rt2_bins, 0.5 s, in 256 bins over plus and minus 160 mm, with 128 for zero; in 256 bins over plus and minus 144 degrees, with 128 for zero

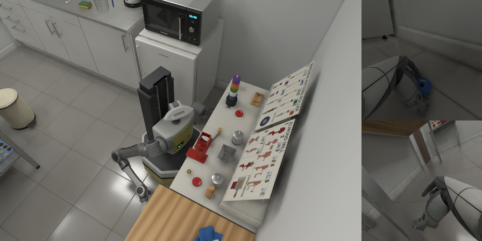R 308 -527 208, 85 17 -49, 24 -97 7, 48, tips 11 7 134, 16 95 136, 7 47 80, -11 44 71. L 227 876 12, 26 58 -77, 91 -41 0, 37, tips 13 -14 127, 16 -87 128, 7 -47 80, -11 -43 71. Base. Camera 747 -733 2064, -39 43 -81, 76 65 -1

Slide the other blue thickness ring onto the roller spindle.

0 128 128 128 128 128 128 137 128 128 128 128 128 128 128 128 128 128 128 128 129 129 127 128 128 128 181 129 124 124 128 132 124 128 128 128 128 128 128 128 128 128
